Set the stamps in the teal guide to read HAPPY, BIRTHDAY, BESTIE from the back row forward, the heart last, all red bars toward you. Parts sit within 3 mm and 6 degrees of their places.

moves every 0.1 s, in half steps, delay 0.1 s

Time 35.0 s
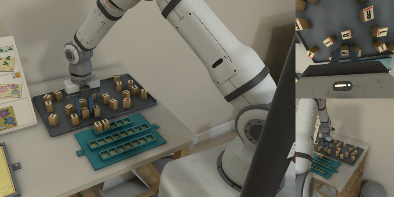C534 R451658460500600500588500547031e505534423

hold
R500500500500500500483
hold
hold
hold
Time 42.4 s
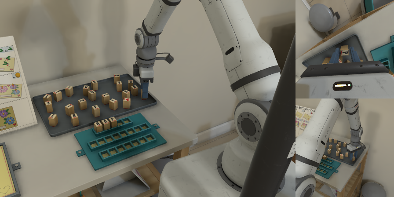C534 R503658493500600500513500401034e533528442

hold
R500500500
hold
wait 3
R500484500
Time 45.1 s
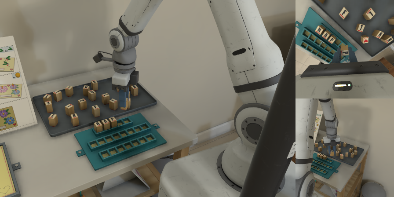C534 R485644453500600500502500600023e528512415

R486514468498404500500
R493526483498428500500
R497532493500454502500
R500532498500478502500
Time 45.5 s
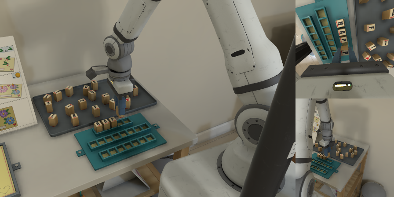C534 R483649449500600500451500587023e525514415

R500524500500492500500
R500514500
R500508500
hold
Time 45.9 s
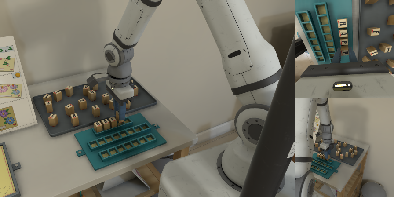C534 R483653448500600500448500585023e522516417

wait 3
R498502502
R498506502
R500508502
R500508500
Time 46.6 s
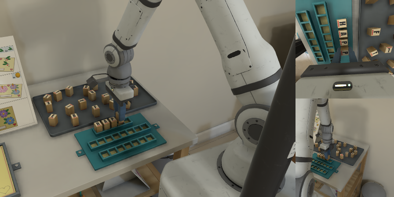C534 R482654449500600500448500586023e522517418

R500508500
R500510498
R500510500
R502512500
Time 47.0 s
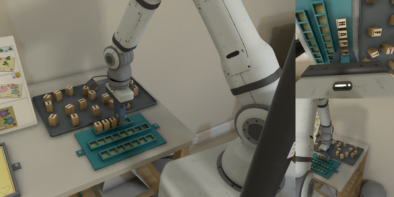C534 R482655449500600500448500586023e521518418

R500510500
R502508500500500500511
hold
hold
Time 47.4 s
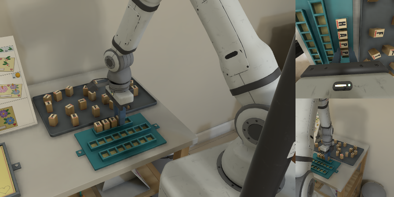C534 R482657449500600500448500586023e520519419

hold
hold
hold
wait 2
R500482500
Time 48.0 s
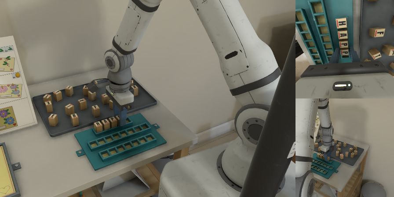C534 R482657449500600500448500586034e520519419

R498464502
R499458514500502500500
R498466533500508500500
R493476571500514500500
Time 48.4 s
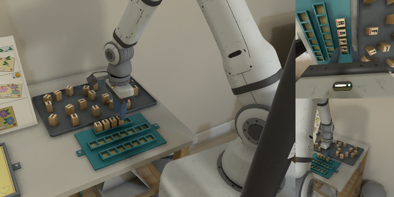C534 R482651450500600500449500586034e523516417

R491482603500518500500
R489490626500520500500
R489494636500522500500
R488500641502522500500
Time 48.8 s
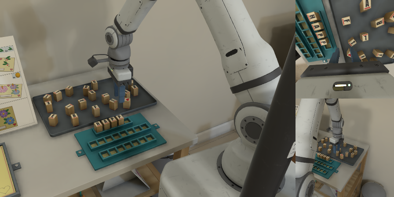C534 R480648475500600499462501593034e524522429

R490508640502520500500
R491514624502516500500
R493518601500514500500
R494514564
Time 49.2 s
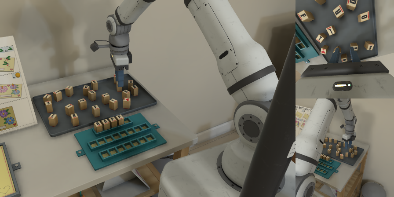C534 R478650501500600499474501597034e522534442

R496512533
hold
R498502502
hold
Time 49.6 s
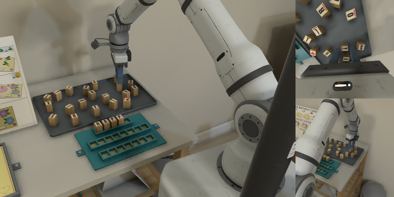C534 R478651505500600499475501597034e522538445

hold
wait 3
R502508498500502500500
R502518498
R502526498
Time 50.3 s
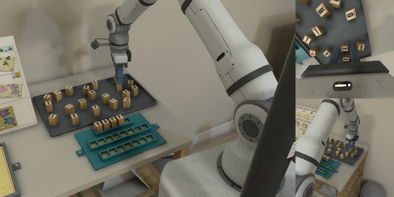C534 R478652505500600499476501597034e522538445

R500528500
R500522498
R500512500
hold
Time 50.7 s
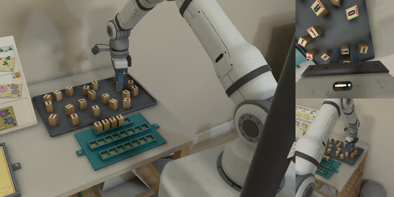C534 R478657505500600499476501597034e521541447

hold
R500500500502500500480
hold
hold
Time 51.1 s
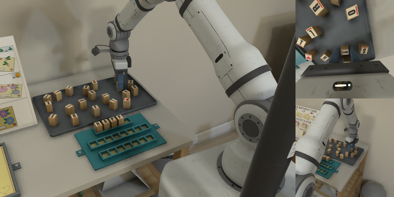C534 R478658505500600500476500597030e521541447

hold
hold
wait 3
R500484500
R500468500
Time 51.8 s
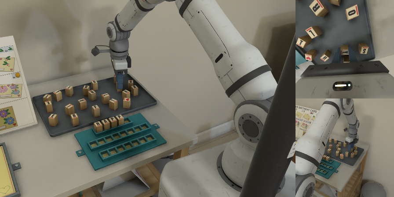C534 R478658505500600500476500597023e521540446

R500452500500498500500
R501448496500494500500
R503452481498490500500
R507460460498488500500
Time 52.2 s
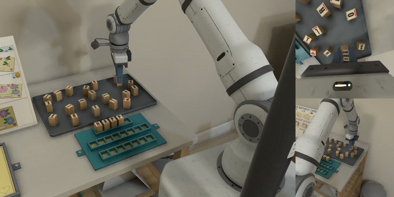C534 R478650505500600500474500597023e522536444

R516470424500486500500
R522478392500484500500
R526486369500484500500
R527494363500484500500
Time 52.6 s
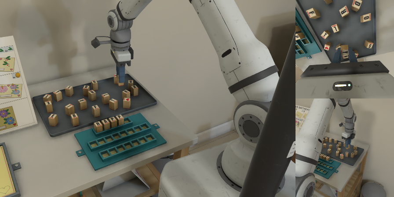C534 R481643491500600500465500594023e526525435

R527502363500486498500
R526508367498486498500
R522514390498486500500
R517518419498486500500
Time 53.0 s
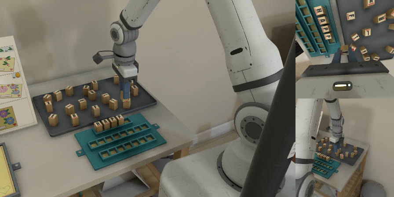C534 R486644460500600501454500589023e529513418

R510528455498488500500
R503534481
R502534498500496500500
R500524500
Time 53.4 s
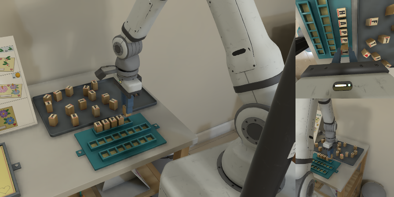C534 R488650452500600500448500586023e527514418

R500514500
R500508500
hold
hold
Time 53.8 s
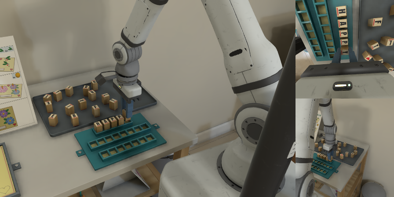C534 R488653452500600500448500585023e526515419

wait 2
R498502502500502500500
R498504502
R498508502
R500510500
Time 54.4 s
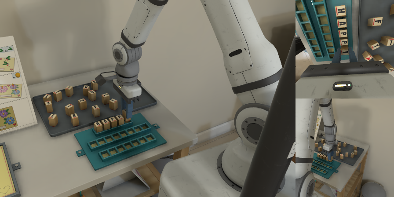C534 R488653452500600500448500586023e525516419

R500510500
R500510500
R500510500
R500510500
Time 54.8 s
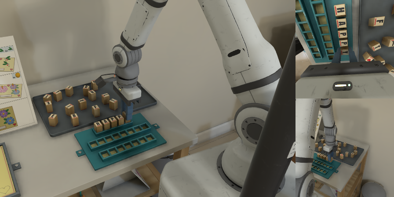C534 R488655452500600500448500586023e524517420

R500510500
R500508500500500500510
hold
hold
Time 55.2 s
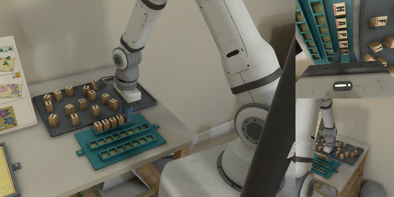C534 R488657452500600500448500586023e523518421

hold
hold
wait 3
R500482500
R500464502
